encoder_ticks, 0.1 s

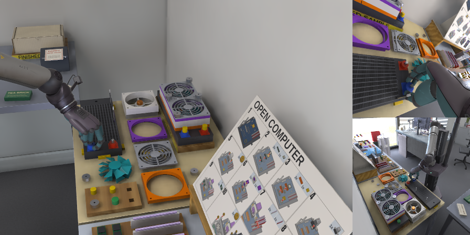R joints -17 11 10 115 -49 54 104, 460 84 48, 0 0 -100, 68 -73 0, 18, tips 15 30 124, 24 63 125, 6 64 125, -10 42 56, -22 42 51. Torso joints 501. Base. Camera 245 -1001 848, 36 76 -54, 91 -41 2
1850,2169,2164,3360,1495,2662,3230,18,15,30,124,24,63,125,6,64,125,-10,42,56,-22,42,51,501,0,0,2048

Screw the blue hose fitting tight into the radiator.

1862,2152,2164,3379,1486,2616,3178,19,15,28,124,24,65,125,6,66,125,-10,41,56,-21,41,51,501,0,0,2048
